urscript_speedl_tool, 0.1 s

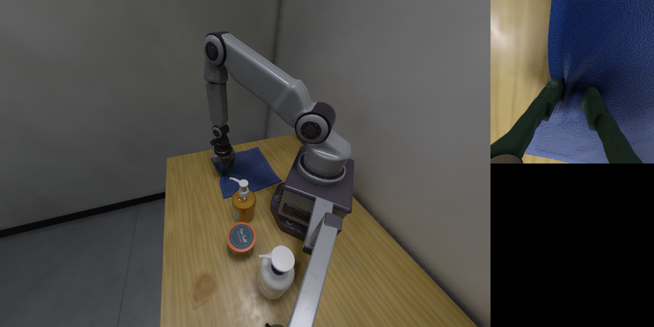R -89 533 510, 0 100 0, 94 0 34, 25. Camera 1301, 0 69 73, 100 0 0

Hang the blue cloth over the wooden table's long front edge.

speedl(in_tool([0.000, -0.005, 0.012, 0.00, 0.00, 0.00]), a=5)
rq_move(218)
